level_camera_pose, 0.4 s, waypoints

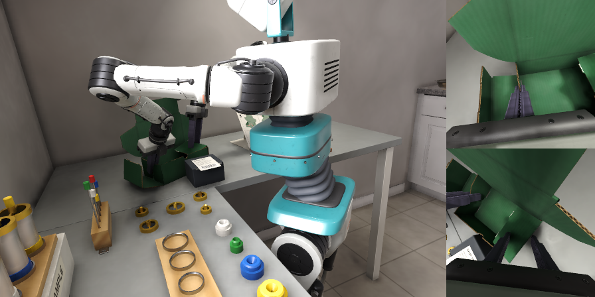R -159 352 1140, -19 97 -15, 27 20 94, 57. L -318 395 992, -38 84 38, 71 0 71, 2. Base. Camera 441, -3 32 95, 100 9 0
R460588535481597485527520594057 L421599498462584538571500571002 B500500500

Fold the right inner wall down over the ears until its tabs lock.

R460590537486599495501506600056 L421601498463585538571500570000
